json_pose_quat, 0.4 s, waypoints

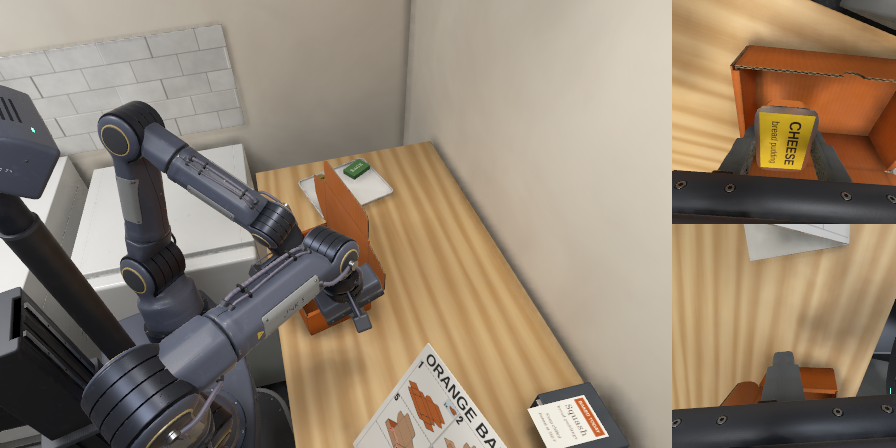R 404 -173 202, 21 1 -98, -98 0 -21, 0. L 391 12 123, 33 0 -94, -1 100 0, 54. Base. Camera 209 -587 933, 26 65 -72, 90 -43 -6
{"right": {"position": [0.404, -0.173, 0.202], "rotation": [0.075, -0.705, 0.702, -0.071], "gripper": 0.000}, "left": {"position": [0.391, 0.012, 0.123], "rotation": [0.166, -0.003, 0.986, 0.002], "gripper": 0.054}, "base": [0.000, 0.000, 0.000]}

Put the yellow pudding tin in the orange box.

{"right": {"position": [0.404, -0.172, 0.202]}, "left": {"position": [0.390, 0.011, 0.085], "gripper": 0.051}}
